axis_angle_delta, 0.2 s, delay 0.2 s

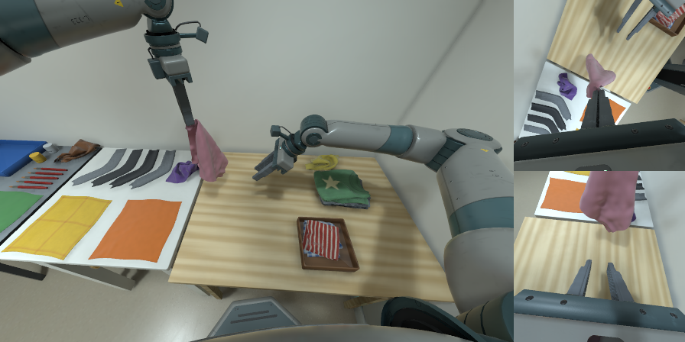R 570 -62 184, 19 58 -79, 96 -27 4, 36. L 610 138 395, -1 0 -100, -90 -44 1, 2. Base. Camera 136 -10 660, 68 -8 -73, -11 -99 0

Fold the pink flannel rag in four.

right position: -0.2 1.2 0.3; rotation: 0.35 -0.20 -0.92 4.5
left position: 0.7 -0.2 0.0; rotation: 0.00 0.00 1.00 20.2; gripper: 0.3
base: 0.0 0.0 0.0
